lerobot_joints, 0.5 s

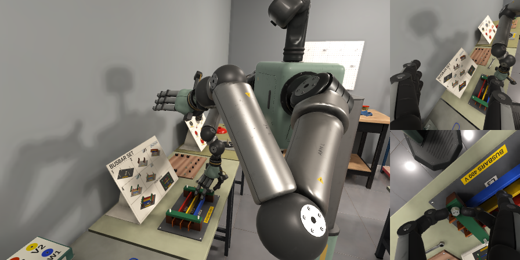R joints 46 56 -93 126 -61 -45 111, 285 -208 904, 8 5 -100, 80 59 10, 21, tips 0 -20 128, 23 84 142, 0 18 131, -23 83 143. L joints 42 52 -14 144 -65 0 162, 433 46 1381, 37 -85 -37, -88 -21 -42, 126, tips 0 76 145, 23 -74 147, 0 -74 147, -23 -74 147. Torso joints 932. Base. Camera 395 782 1548, -2 -95 -31, -100 2 1
{"right_j1.pos": 45.6, "right_j2.pos": 55.7, "right_j3.pos": -93.4, "right_j4.pos": 125.6, "right_j5.pos": -61.2, "right_j6.pos": -45.4, "right_j7.pos": 110.8, "right_grip.pos": 17, "right_thumb_x.pos": 0.0, "right_thumb_y.pos": -20.3, "right_thumb_z.pos": 128.4, "right_index_x.pos": 23.0, "right_index_y.pos": 84.2, "right_index_z.pos": 142.4, "right_middle_x.pos": 0.0, "right_middle_y.pos": 18.5, "right_middle_z.pos": 130.8, "right_ring_x.pos": -23.0, "right_ring_y.pos": 83.2, "right_ring_z.pos": 142.6, "left_j1.pos": 42.2, "left_j2.pos": 51.9, "left_j3.pos": -13.8, "left_j4.pos": 144.3, "left_j5.pos": -64.8, "left_j6.pos": -0.2, "left_j7.pos": 162.5, "left_grip.pos": 100, "left_thumb_x.pos": 0.0, "left_thumb_y.pos": 75.7, "left_thumb_z.pos": 144.9, "left_index_x.pos": 23.0, "left_index_y.pos": -74.1, "left_index_z.pos": 146.5, "left_middle_x.pos": 0.0, "left_middle_y.pos": -74.1, "left_middle_z.pos": 146.5, "left_ring_x.pos": -23.0, "left_ring_y.pos": -74.1, "left_ring_z.pos": 146.5, "t1.pos": 932.4, "forward.pos": 0.0, "left.pos": 0.0, "turn_left.pos": 0.0}

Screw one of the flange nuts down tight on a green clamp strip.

{"right_j1.pos": 51.9, "right_j2.pos": 53.6, "right_j3.pos": -97.6, "right_j4.pos": 123.0, "right_j5.pos": -64.2, "right_j6.pos": -37.1, "right_j7.pos": 57.3, "right_grip.pos": 18, "right_thumb_x.pos": 0.0, "right_thumb_y.pos": -20.9, "right_thumb_z.pos": 128.5, "right_index_x.pos": 23.0, "right_index_y.pos": 100.3, "right_index_z.pos": 131.4, "right_middle_x.pos": 0.0, "right_middle_y.pos": 19.5, "right_middle_z.pos": 130.8, "right_ring_x.pos": -23.0, "right_ring_y.pos": 101.9, "right_ring_z.pos": 129.1, "left_j1.pos": 42.2, "left_j2.pos": 51.9, "left_j3.pos": -13.8, "left_j4.pos": 144.3, "left_j5.pos": -64.8, "left_j6.pos": -0.2, "left_j7.pos": 162.5, "left_grip.pos": 100, "left_thumb_x.pos": 0.0, "left_thumb_y.pos": 75.8, "left_thumb_z.pos": 144.9, "left_index_x.pos": 23.0, "left_index_y.pos": -74.1, "left_index_z.pos": 146.5, "left_middle_x.pos": 0.0, "left_middle_y.pos": -74.1, "left_middle_z.pos": 146.5, "left_ring_x.pos": -23.0, "left_ring_y.pos": -74.1, "left_ring_z.pos": 146.5, "t1.pos": 932.7, "forward.pos": 0.1, "left.pos": 0.0, "turn_left.pos": 0.0}
